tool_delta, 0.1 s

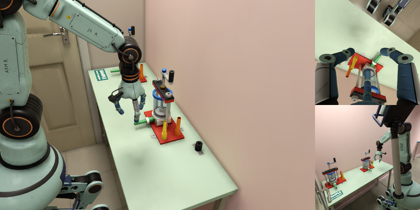R -77 553 678, 2 100 1, -37 0 93, 70, tips 0 -43 147, 37 21 147, -37 22 146. Base. Camera 741, 2 60 80, 100 -3 0

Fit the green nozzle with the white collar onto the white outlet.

R501497498500500500501t500500500i500500500m500500500 B500500500
